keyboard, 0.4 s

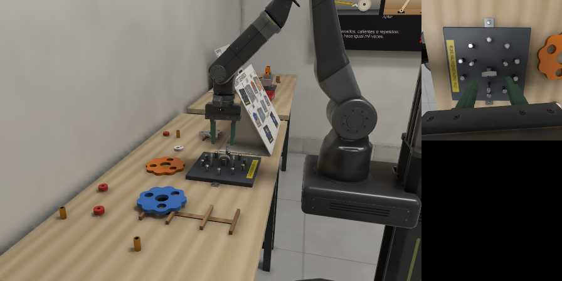R 37 395 1044, -2 100 -7, -99 -1 17, 50. Base. Camera 494, 0 35 94, 100 0 0

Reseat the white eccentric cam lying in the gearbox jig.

> d4 f21 w1
